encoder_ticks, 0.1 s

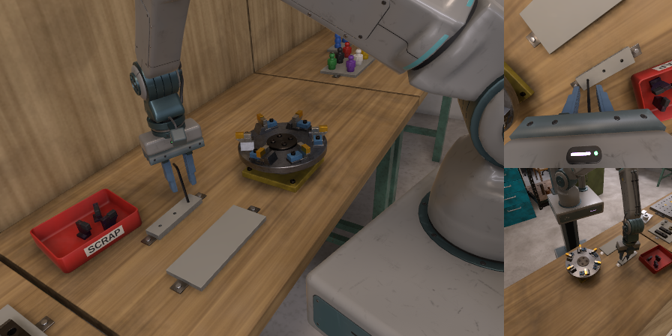R joints -34 52 -26 96 32 40 3, 580 139 60, -2 -1 -100, 21 98 -1, 30. Torso joints 579. Base. Camera -51 444 525, 66 -51 -55, -66 -75 -10
1667,2643,1751,3144,2416,2505,2079,30,579,0,0,2048

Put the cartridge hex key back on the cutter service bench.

1659,2619,1739,3146,2403,2527,2089,30,579,0,0,2048
